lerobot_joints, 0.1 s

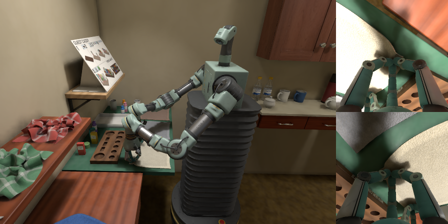R joints 52 -7 -57 63 81 -124 -24, 520 68 814, 0 0 -100, -51 86 0, 1, tips 0 -12 144, 6 3 142, -6 3 142. L joints 40 24 -36 87 92 -137 -35, 524 221 814, 1 1 -100, 49 87 1, 0, tips 0 12 144, 5 -2 142, -5 -2 141. Torso joints 411. Base. Camera 350 1054 1511, -2 -90 -43, -100 0 4
{"right_j1.pos": 52.5, "right_j2.pos": -7.4, "right_j3.pos": -56.6, "right_j4.pos": 62.5, "right_j5.pos": 81.5, "right_j6.pos": -123.6, "right_j7.pos": -24.0, "right_grip.pos": 1, "right_thumb_x.pos": 0.0, "right_thumb_y.pos": -12.2, "right_thumb_z.pos": 143.9, "right_index_x.pos": 6.3, "right_index_y.pos": 3.1, "right_index_z.pos": 142.1, "right_middle_x.pos": -5.6, "right_middle_y.pos": 3.3, "right_middle_z.pos": 141.9, "left_j1.pos": 40.2, "left_j2.pos": 23.9, "left_j3.pos": -36.0, "left_j4.pos": 86.8, "left_j5.pos": 92.4, "left_j6.pos": -137.1, "left_j7.pos": -35.3, "left_grip.pos": 0, "left_thumb_x.pos": 0.0, "left_thumb_y.pos": 11.8, "left_thumb_z.pos": 143.9, "left_index_x.pos": 5.4, "left_index_y.pos": -2.0, "left_index_z.pos": 141.8, "left_middle_x.pos": -4.7, "left_middle_y.pos": -1.7, "left_middle_z.pos": 141.4, "t1.pos": 410.6, "forward.pos": 0.0, "left.pos": 0.0, "turn_left.pos": 0.0}

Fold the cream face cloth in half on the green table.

{"right_j1.pos": 52.2, "right_j2.pos": -7.6, "right_j3.pos": -56.6, "right_j4.pos": 62.3, "right_j5.pos": 81.5, "right_j6.pos": -123.1, "right_j7.pos": -24.2, "right_grip.pos": 5, "right_thumb_x.pos": 0.0, "right_thumb_y.pos": 5.4, "right_thumb_z.pos": 133.9, "right_index_x.pos": -12.5, "right_index_y.pos": -7.1, "right_index_z.pos": 127.9, "right_middle_x.pos": 12.0, "right_middle_y.pos": -6.9, "right_middle_z.pos": 127.9, "left_j1.pos": 39.9, "left_j2.pos": 23.6, "left_j3.pos": -36.0, "left_j4.pos": 86.6, "left_j5.pos": 92.4, "left_j6.pos": -136.6, "left_j7.pos": -35.7, "left_grip.pos": 6, "left_thumb_x.pos": 0.0, "left_thumb_y.pos": -5.7, "left_thumb_z.pos": 134.0, "left_index_x.pos": -13.0, "left_index_y.pos": 7.7, "left_index_z.pos": 127.8, "left_middle_x.pos": 13.3, "left_middle_y.pos": 8.3, "left_middle_z.pos": 127.5, "t1.pos": 410.3, "forward.pos": 0.0, "left.pos": 0.1, "turn_left.pos": 0.0}
